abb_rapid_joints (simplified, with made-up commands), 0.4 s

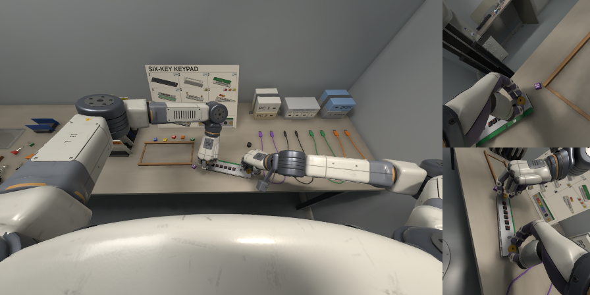R joints 50 58 -89 133 27 -52 44, 368 -118 49, 0 -1 -100, 72 70 -1, 20, tips 15 30 124, 23 64 125, 6 65 125, -10 42 57, -22 41 52. L joints 75 16 -102 84 106 -96 -128, 413 64 50, 0 1 -100, 96 -28 0, 21, tips 14 -29 124, 23 -65 125, 5 -65 125, -10 -41 58, -22 -40 54. Torso joints 731. Base. Head 0 58. Camera 119 -1 628, 53 0 -85, 0 -100 0
T_ROB_R: MoveAbsJ [50.3,58.2,-88.8,133.2,27.1,-52.3,43.9], v10, fine, tool0;
T_ROB_R: g_MoveTo 19.6;
T_ROB_R: Set_thumb [14.6,29.8,124.1];
T_ROB_R: Set_index [23.4,64.4,125.4];
T_ROB_R: Set_middle [5.7,64.5,125.2];
T_ROB_R: Set_ring [-9.6,41.8,57.5];
T_ROB_R: Set_little [-22.1,41.3,52.5];
T_ROB_L: MoveAbsJ [75.2,16.4,-101.7,83.9,106.3,-95.8,-128.0], v10, fine, tool0;
T_ROB_L: g_MoveTo 20.6;
T_ROB_L: Set_thumb [14.3,-29.3,124.4];
T_ROB_L: Set_index [23.5,-65.1,125.4];
T_ROB_L: Set_middle [5.5,-64.7,125.4];
T_ROB_L: Set_ring [-9.8,-40.8,58.2];
T_ROB_L: Set_little [-21.7,-40.4,53.8];
Set_torso [731.1];
Set_base [0.0,0.0,0.0];
Set_head [0.0,58.0];

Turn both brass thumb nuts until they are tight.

T_ROB_R: MoveAbsJ [66.6,58.5,-101.0,124.6,65.5,-36.0,-6.5], v200, fine, tool0;
T_ROB_R: g_MoveTo 21.1;
T_ROB_R: Set_thumb [14.6,28.9,124.1];
T_ROB_R: Set_index [23.4,64.1,125.4];
T_ROB_R: Set_middle [6.4,65.6,125.2];
T_ROB_R: Set_ring [-9.5,41.2,63.2];
T_ROB_R: Set_little [-21.1,39.2,58.0];
T_ROB_L: MoveAbsJ [70.8,32.2,-95.5,93.3,110.6,-70.8,-88.4], v200, fine, tool0;
T_ROB_L: g_MoveTo 21.9;
T_ROB_L: Set_thumb [15.2,-28.4,124.5];
T_ROB_L: Set_index [23.3,-64.8,125.4];
T_ROB_L: Set_middle [6.0,-65.2,125.3];
T_ROB_L: Set_ring [-10.1,-40.4,63.2];
T_ROB_L: Set_little [-20.9,-39.6,58.0];
Set_base [0.0,0.2,0.0];
Set_head [0.1,58.0];
